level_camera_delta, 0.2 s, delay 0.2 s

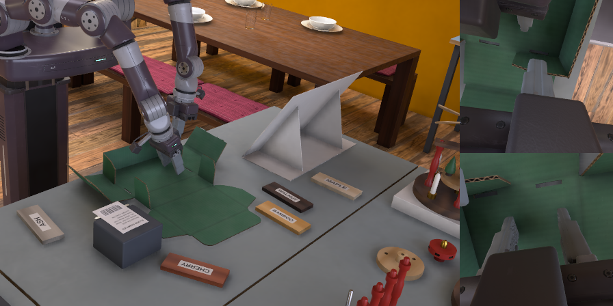R -75 821 1504, 28 92 28, 71 0 -70, 51. L -77 766 1578, -10 99 -10, -72 -1 70, 0. Base. Camera 845, 5 45 89, 99 -12 0

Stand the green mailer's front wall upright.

R452420521492500507486 L499502501500500500500 B500500500
